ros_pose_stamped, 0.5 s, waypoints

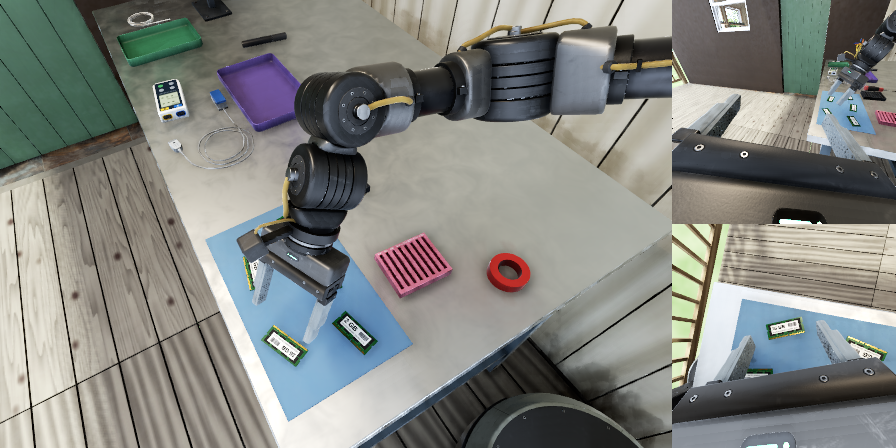R 673 -135 80, 26 45 -86, 87 -49 0, 83. L 511 231 231, 83 -55 -7, -55 -79 -26, 110. Camera 563 71 581, 9 -59 -80, -99 -12 -3
right_pose: {position: {x: 0.6733, y: -0.1353, z: 0.0797}, orientation: {x: -0.832, y: -0.486, z: -0.232, w: 0.135}}
right_gripper: {position: 0.0830}
left_pose: {position: {x: 0.5111, y: 0.2312, z: 0.2311}, orientation: {x: 0.666, y: -0.303, z: 0.673, w: 0.108}}
left_gripper: {position: 0.1100}

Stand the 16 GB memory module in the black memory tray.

right_pose: {position: {x: 0.6793, y: -0.1177, z: 0.0180}, orientation: {x: -0.832, y: -0.491, z: -0.225, w: 0.129}}
left_pose: {position: {x: 0.5103, y: 0.2306, z: 0.2318}, orientation: {x: 0.666, y: -0.303, z: 0.673, w: 0.108}}
